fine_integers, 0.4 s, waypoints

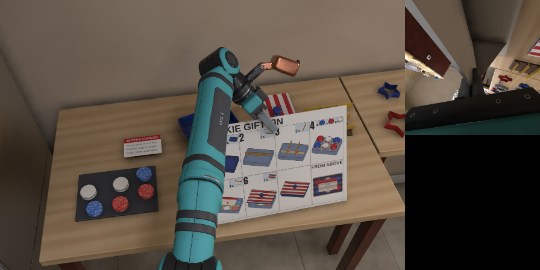R 628 -211 241, -28 -65 -71, 85 18 -50, 3. Base. Camera -118 -65 1088, 65 4 -76, 2 -100 -3
62805,-21088,24103,15638,23005,-11265,286,0,0,0

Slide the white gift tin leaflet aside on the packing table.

61591,-20868,24808,15641,23008,-11257,70,15,5,0
